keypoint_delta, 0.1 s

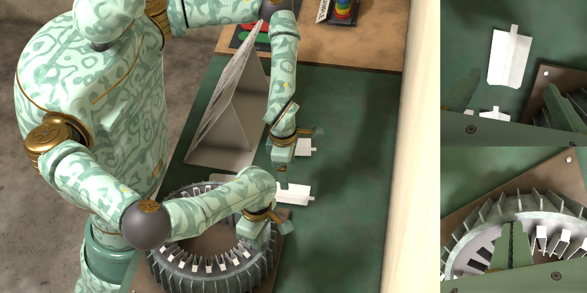R 3 1335 961, 0 100 1, -49 1 -87, 2. L 90 1362 1202, 8 100 -4, -25 -2 -97, 82. Base. Camera 1448, -5 72 69, 100 6 0

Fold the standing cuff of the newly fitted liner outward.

R490502506502499504498499496 L501524506486503507481501508 B500500500
